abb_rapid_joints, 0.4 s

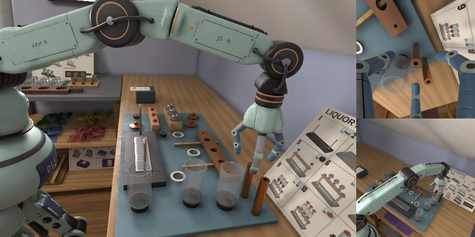R joints 19 57 40 2 76 40, 636 -227 143, 0 0 -100, 50 -87 0, 81, tips 0 -48 147, 42 25 146, -42 24 146. Torso joints 284. Base. Camera 328 -634 449, 21 89 -41, 98 -20 7
MoveAbsJ [19.3,56.9,40.3,2.3,75.9,40.4], vmax, fine, tool0;
g_MoveTo 80.6;
Set_thumb [0.0,-48.1,146.7];
Set_index [41.9,24.5,146.4];
Set_middle [-41.6,24.3,146.4];
Set_torso [284.4];
Set_base [0.0,0.0,0.0];

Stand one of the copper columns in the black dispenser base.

MoveAbsJ [19.3,58.5,41.4,2.3,73.3,40.3], vmax, fine, tool0;
g_MoveTo 44.7;
Set_thumb [0.0,-27.2,146.8];
Set_index [25.1,14.5,146.5];
Set_middle [-24.8,14.2,146.5];
Set_base [-0.1,0.0,0.0];
